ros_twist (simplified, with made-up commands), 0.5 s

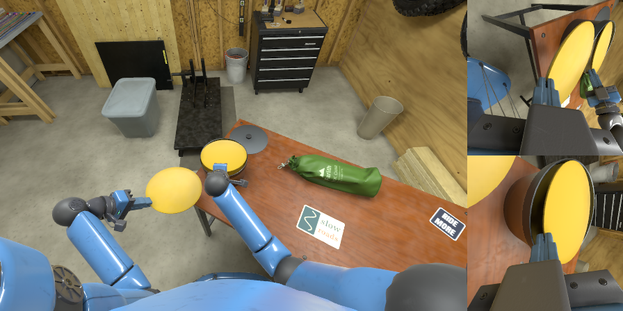R 535 48 164, 65 -2 -76, 76 -2 65, 2. L 389 311 197, 42 -53 -73, 45 -57 68, 2. Base. Head 0 54. Camera 103 0 875, 59 0 -81, 0 -100 0

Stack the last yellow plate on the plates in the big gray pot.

right_twist: {linear: {x: 0.002, y: 0.001, z: -0.018}, angular: {x: 0.01, y: 0.74, z: 0.00}}
right_gripper: {position: 0.000}
left_twist: {linear: {x: 0.000, y: 0.000, z: 0.000}, angular: {x: 0.00, y: 0.00, z: 0.00}}
left_gripper: {position: 0.000}
cmd_vel: {linear: {x: 0.000, y: 0.000}, angular: {z: 0.000}}
head: {pan: 0.00, tilt: 0.00}
